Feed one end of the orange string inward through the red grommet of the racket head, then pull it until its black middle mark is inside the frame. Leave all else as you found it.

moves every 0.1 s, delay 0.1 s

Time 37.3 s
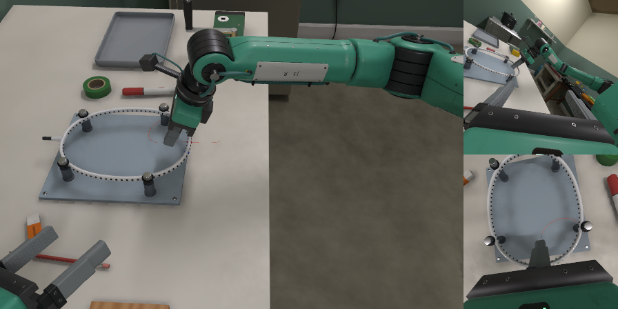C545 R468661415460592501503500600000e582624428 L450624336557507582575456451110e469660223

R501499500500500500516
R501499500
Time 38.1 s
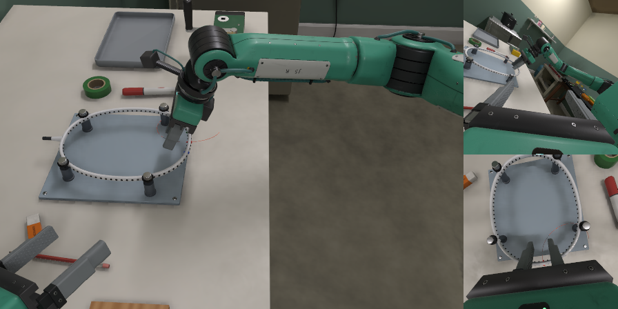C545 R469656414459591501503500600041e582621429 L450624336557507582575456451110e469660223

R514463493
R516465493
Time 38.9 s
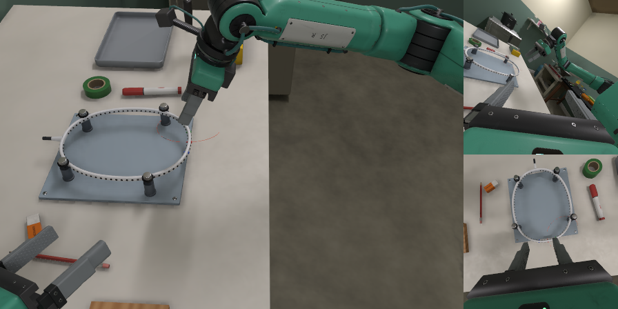C545 R478637410460591501503500600050e586614433 L450624336557507582575456451110e469660223

hold
hold
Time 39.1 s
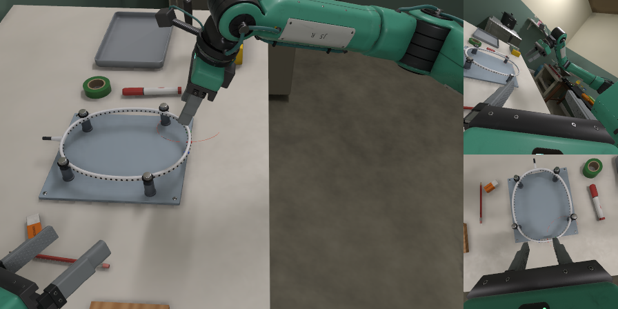C545 R478637410460591501503500600050e586614433 L450624336557507582575456451110e469660223

hold
hold
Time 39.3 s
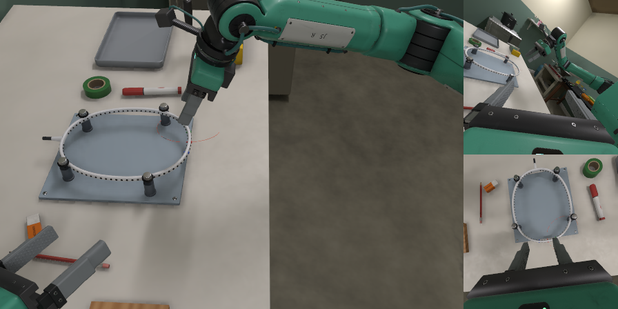C545 R478637410460592501503500600050e586614433 L450624336557507582575456451110e469660223

hold
hold
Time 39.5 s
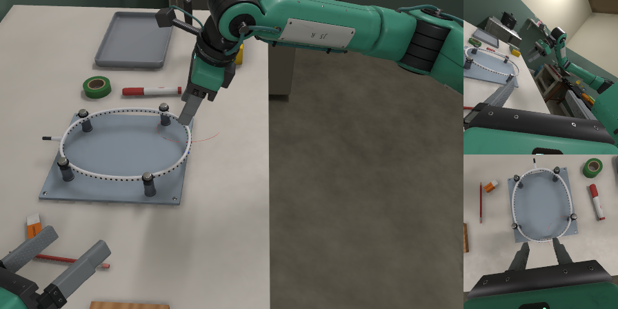C545 R478637410460592501503500600050e586614433 L450624336557507582575456451110e469660223

hold
hold
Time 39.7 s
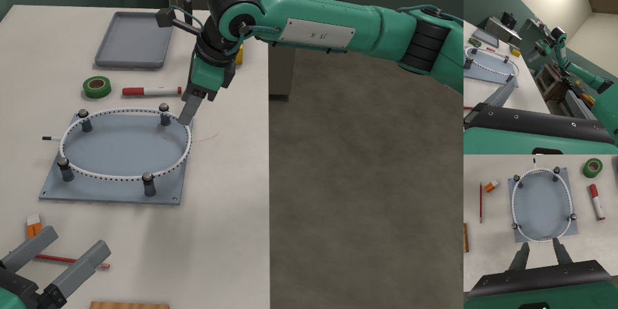C545 R478637410460592501503500600050e586614433 L450624336557507582575456451110e469660223

done
